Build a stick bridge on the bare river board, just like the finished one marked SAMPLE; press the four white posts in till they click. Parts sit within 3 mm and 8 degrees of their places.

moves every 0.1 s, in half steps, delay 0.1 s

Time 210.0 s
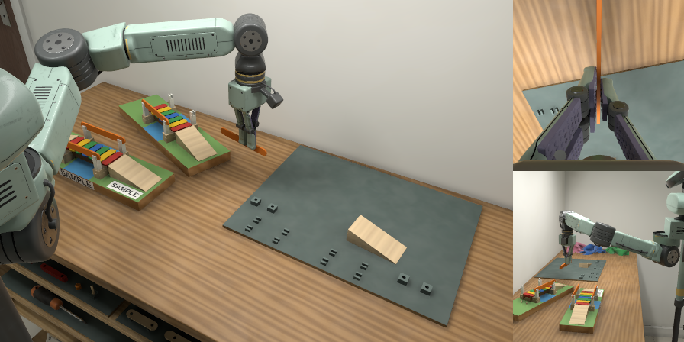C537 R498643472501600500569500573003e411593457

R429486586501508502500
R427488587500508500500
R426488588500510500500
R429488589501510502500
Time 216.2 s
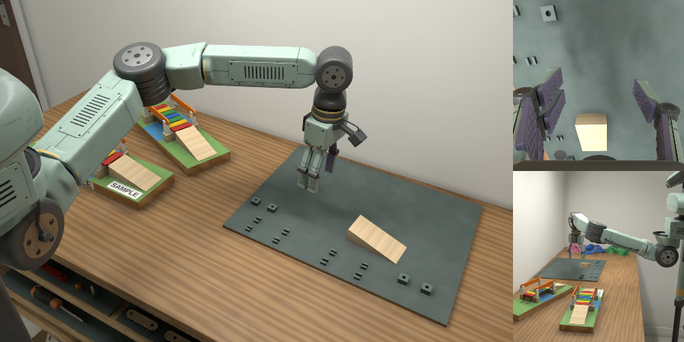C537 R541650441499600500563501578076e451596449

R579522423500494497500
R571526430
R555532447
R536532466
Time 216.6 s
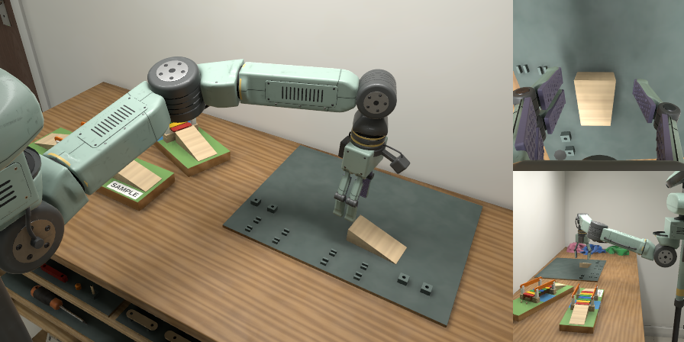C537 R557654425500600500559500580076e468599438

R518526484
R508518493
R502508499
hold
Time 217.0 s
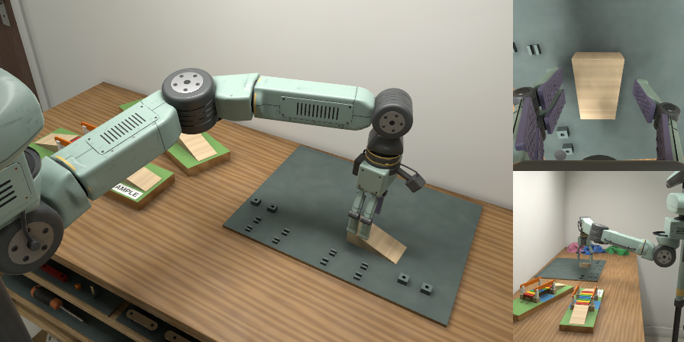C537 R562660420500600500559500580076e473602435

hold
R500500500
R500502500
R500506500
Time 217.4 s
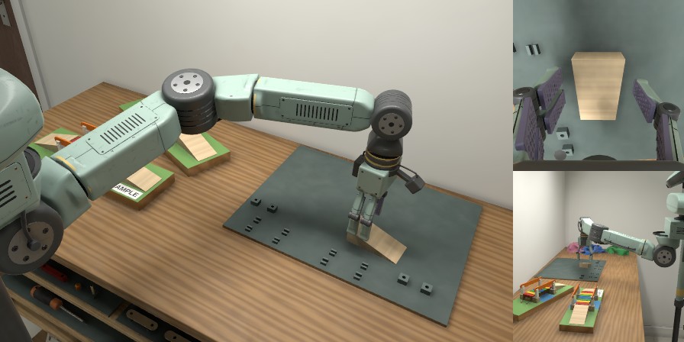C537 R562660420500600500560500580076e473602435

R500514500
R500530500
R500542500500500500487
R500536500
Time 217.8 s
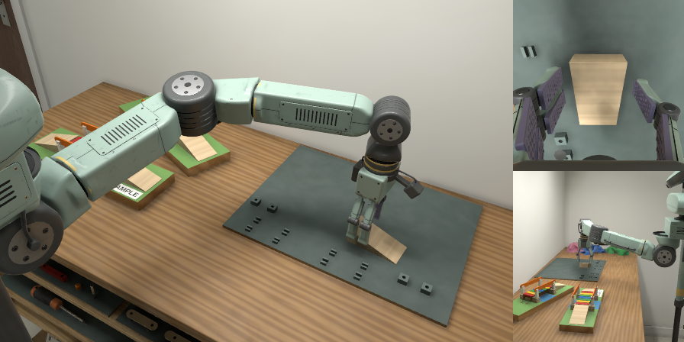C537 R562664420500600500560500580076e473604436

R500520500
hold
R500502500
hold
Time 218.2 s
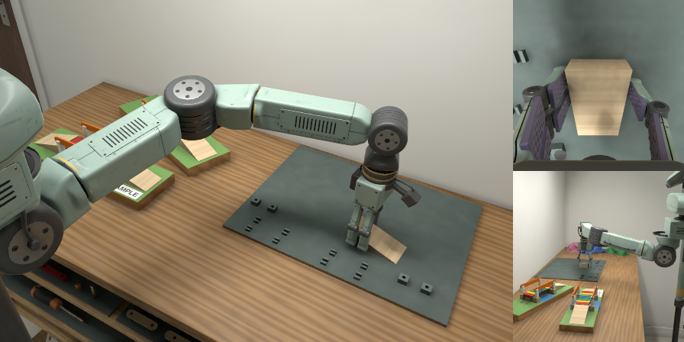C537 R562668420500600500560500580063e473606436

R500500500500500500460
R500500500500500500460
R500500500500500500460
R500500500500500500460
R500500500500500500490
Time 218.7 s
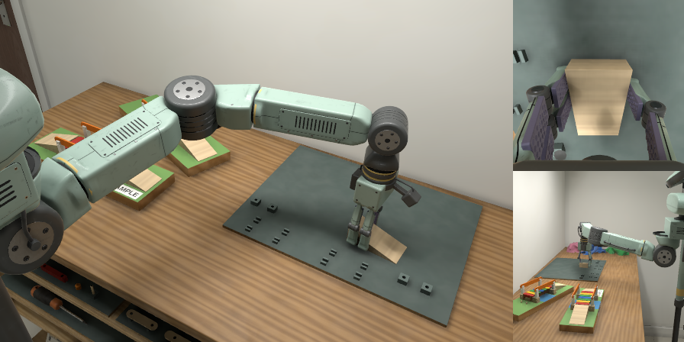C537 R562668420500600500560500580058e473606436

R500500500500500500490
R500500500500500500490
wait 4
R500486500
R498472501
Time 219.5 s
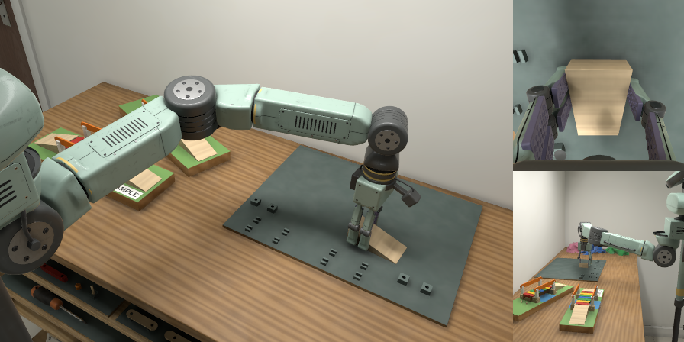C537 R562668420500600500560500580057e473606436

R494454505
R485446513500496500500
R473444524500494500500
R459452535500490500500
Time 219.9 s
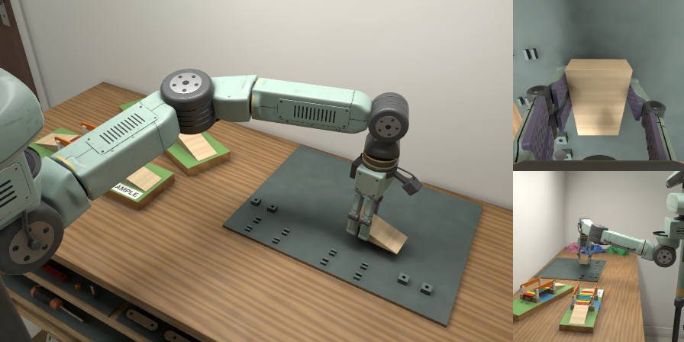C537 R561660421501600500559500581057e472602436

R447458549498484501500
R438464557498478501500
R430472563500470503500
R429480565501464502500
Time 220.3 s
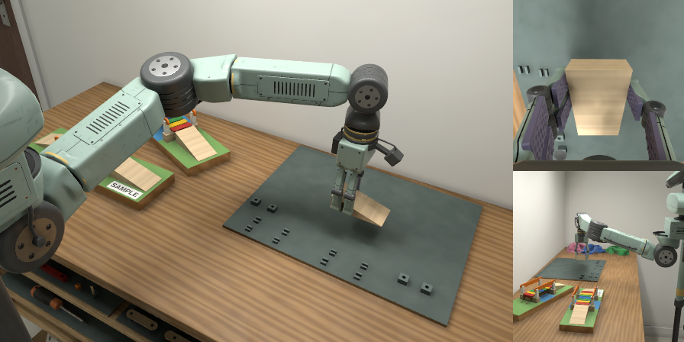C537 R551651431501600500550500587057e461596443

R432484562500460500500e430476529
R440488555498460501500e439478521
R443490553498460501500
R443492553500460500500
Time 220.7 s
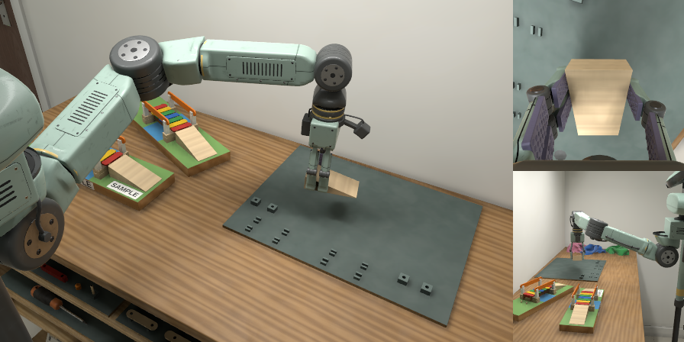C537 R537648443500600500525500597057e447592449

R444492551500462500500
R443492553500460500500
R444492551498460501500e449510518
R443492553498460501500e448518519
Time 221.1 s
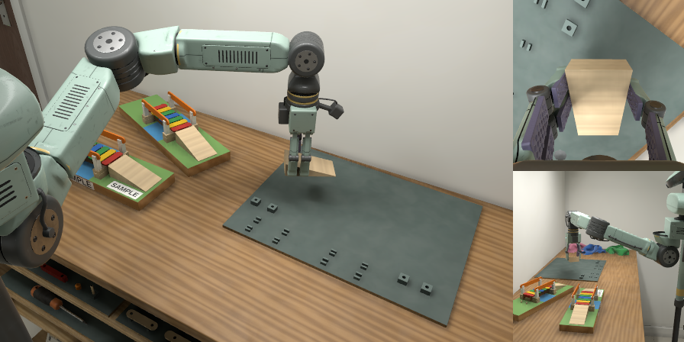C537 R526646454501600500497500600057e435589453

R443492553498460501500e448508513
R443492553501460502500e449492505
R441492551501460502500e450492504
R444492551501460502500e450492501
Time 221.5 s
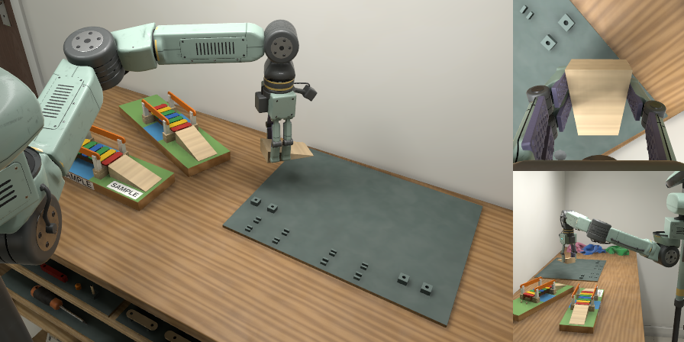C537 R514644465500600500468500595057e424591455

R444492551500462500500
R444490551500460500500
R443490553500460500500
R443492553500460500500
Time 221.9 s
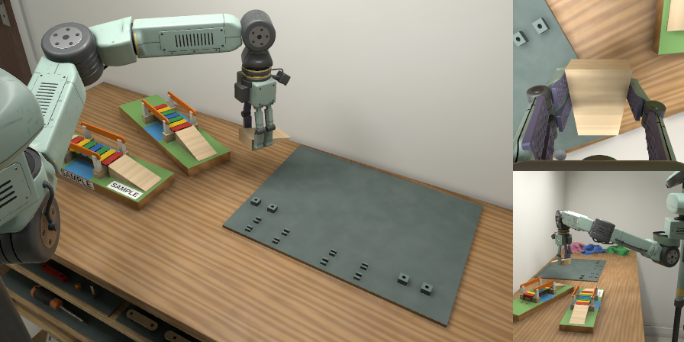C537 R502643475500600500443500582057e414589456

R444494551500462500500
R443492553501460502500
R443490553501460502500
R441490551500460500500
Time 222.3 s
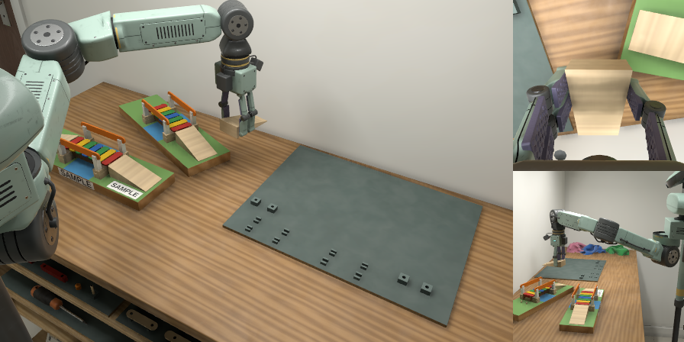C537 R491641486500600500422500563057e406588455

R441492551500460500500
R443492553500460500500e471518504
R444492551500460500500e476522505
R444494551500460500500
